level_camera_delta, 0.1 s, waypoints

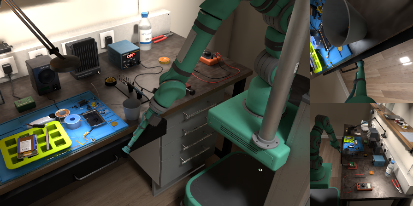R -105 779 786, -54 83 -16, 79 56 24, 40. Camera 805, 0 58 81, 100 0 0

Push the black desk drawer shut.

R504495497500499500500
